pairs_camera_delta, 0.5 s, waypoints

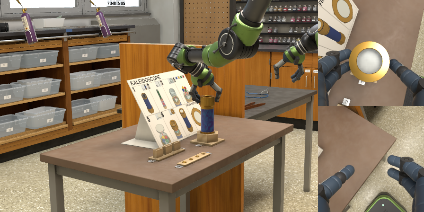R 542 -124 2163, -14 73 67, 99 8 11, 53, tips 0 -36 145, 12 34 146, -12 34 146. L 195 -30 2032, 24 70 67, 92 5 -38, 59, tips 0 37 145, 12 -39 147, -12 -38 147. Base. Camera 540, -2 -98 -19

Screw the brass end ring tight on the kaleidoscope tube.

R: position x=+0 y=+0 z=+1 grip=+1 thumb thumb_x=+0 thumb_y=+0 thumb_z=+0 index index_x=+0 index_y=+0 index_z=+0 middle middle_x=+0 middle_y=+0 middle_z=+0 | L: position x=+1 y=+1 z=+4 rotation rx=-22.1 ry=-33.3 rz=+1.1 grip=+6 thumb thumb_x=+0 thumb_y=+4 thumb_z=+0 index index_x=+0 index_y=-1 index_z=+0 middle middle_x=+0 middle_y=-3 middle_z=+0 | base forward=+0 left=-1 turn_left=+0.0
